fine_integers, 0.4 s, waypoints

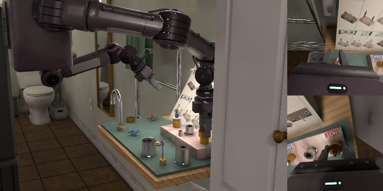R 570 -193 93, 0 0 -100, -22 -98 0, 41. L 603 259 169, 66 -3 -75, -5 -100 -1, 25. Base. Camera -127 -1214 522, 40 89 -23, 91 -41 -1
56952,-19296,9340,31209,-3486,45,4086,60288,25867,16898,29245,-795,11078,2535,0,0,0

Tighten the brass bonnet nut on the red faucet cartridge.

56697,-19256,9340,26711,-16476,29,3005,60244,25878,16928,29240,-793,11084,2535,-5,-7,1
